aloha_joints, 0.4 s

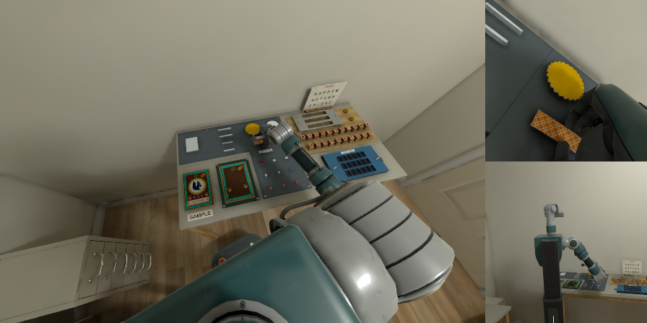R joints -4 35 -1 101 19 -59 26, 496 -351 6, 4 -1 -100, 96 -26 4, 9, tips 17 28 107, 18 61 108, 6 44 73, -10 40 65, -22 39 59. Torso joints 787. Base. Head -28 60. Camera 111 -35 667, 44 -23 -87, -46 -89 0
[-0.062, 0.616, -0.014, 1.768, 0.329, -1.027, 0.456, 0.10, 0.017, 0.028, 0.107, 0.018, 0.061, 0.108, 0.006, 0.044, 0.073, -0.010, 0.040, 0.065, -0.022, 0.039, 0.059, 0.787, 0.000, 0.000, 0.000, -0.482, 1.055]

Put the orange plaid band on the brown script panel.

[-0.062, 0.617, -0.014, 1.774, 0.330, -1.034, 0.457, 0.05, 0.018, 0.031, 0.106, 0.018, 0.058, 0.107, 0.006, 0.044, 0.069, -0.010, 0.040, 0.061, -0.020, 0.040, 0.055, 0.787, 0.000, 0.000, 0.000, -0.482, 1.055]
